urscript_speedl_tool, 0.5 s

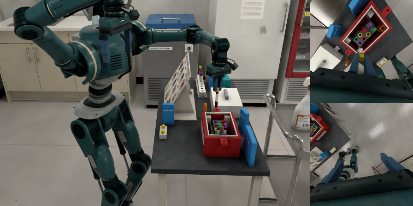R -126 309 952, 0 100 0, -48 0 -88, 110. L 281 606 1310, 0 100 0, -90 0 -44, 15. Base. Camera 880, -1 46 89, 100 2 0

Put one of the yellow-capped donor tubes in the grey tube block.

speedl(in_tool([0.000, 0.000, 0.000, 0.00, 0.00, 0.00]), a=5) # right
rq_move(0) # right
speedl(in_tool([0.092, 0.047, 0.113, 0.00, 0.00, 0.00]), a=5) # left
rq_move(234) # left
set_base([0.000, 0.000, 0.000])
